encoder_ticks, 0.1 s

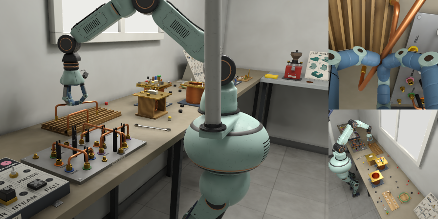R joints -24 39 82 -2 56 -131, 514 240 964, -4 0 -100, -92 39 4, 2, tips 0 -13 132, 5 4 131, -6 4 131. Torso joints 303. Base. Camera -363 1100 1306, 45 -85 -28, -88 -48 5
1770,2497,2978,2025,2683,553,2,0,-13,132,5,4,131,-6,4,131,303,0,0,2048

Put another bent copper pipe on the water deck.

1738,2468,3016,2016,2671,790,8,0,3,119,-15,-8,110,14,-8,111,304,0,0,2048
